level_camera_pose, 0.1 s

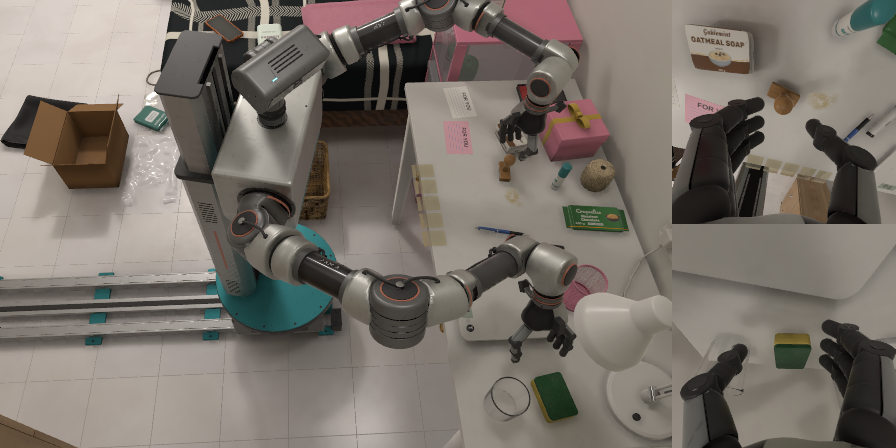R 464 1147 382, 9 90 -42, 95 4 30, 85, tips 0 -53 145, 23 50 147, 0 50 147, -23 50 147. L 496 1091 914, 0 100 1, 28 1 -96, 48, tips 0 35 145, 23 -31 147, 0 -31 147, -23 -31 147. Base. Camera 1215, 2 85 52, 100 -2 0
R616787345509590458595504530085t500500500i500500500m500500500r500500500 L624773479500600501528501404048t500500500i500500500m500500500r500500500 B500500500

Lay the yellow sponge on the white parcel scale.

R622788342509589455597501523086 L624773479500600501528500404046t500501500i500497500m500497500r500497500
